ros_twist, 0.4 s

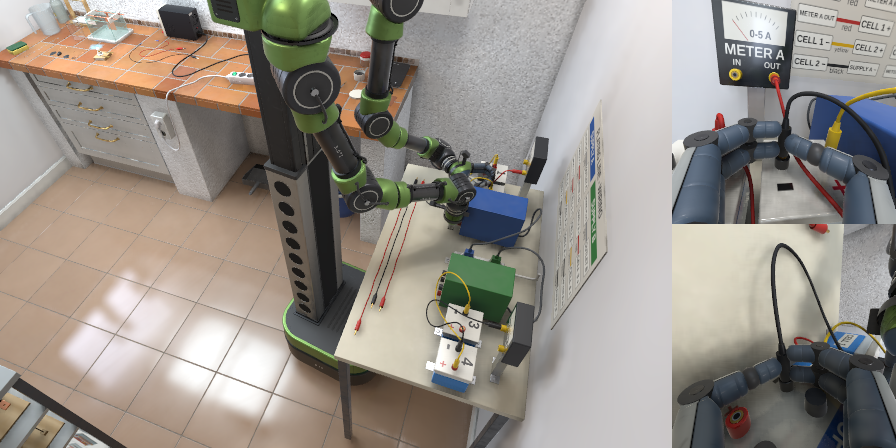R 360 210 35, -8 70 -71, -8 71 70, 5, tips 0 -11 126, 12 11 130, -12 11 130. L 443 316 127, 100 2 1, 2 -100 0, 3, tips 0 9 126, 12 -11 130, -12 -11 130. Base. Camera 531 -876 1180, -34 56 -76, 87 48 -4

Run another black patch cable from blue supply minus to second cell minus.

right_twist: {linear: {x: -0.001, y: 0.000, z: 0.000}, angular: {x: 0.00, y: 0.00, z: 0.00}}
right_gripper: {position: 0.000}
right_thumb: {thumb_x: 0.000, thumb_y: 0.000, thumb_z: 0.000}
right_index: {index_x: 0.000, index_y: 0.000, index_z: 0.000}
right_middle: {middle_x: 0.000, middle_y: 0.000, middle_z: 0.000}
left_twist: {linear: {x: 0.002, y: 0.000, z: -0.005}, angular: {x: 0.00, y: 0.00, z: 0.00}}
left_gripper: {position: 0.000}
left_thumb: {thumb_x: 0.000, thumb_y: 0.000, thumb_z: 0.000}
left_index: {index_x: 0.000, index_y: 0.000, index_z: 0.000}
left_middle: {middle_x: 0.000, middle_y: 0.000, middle_z: 0.000}
cmd_vel: {linear: {x: 0.000, y: 0.000}, angular: {z: 0.000}}
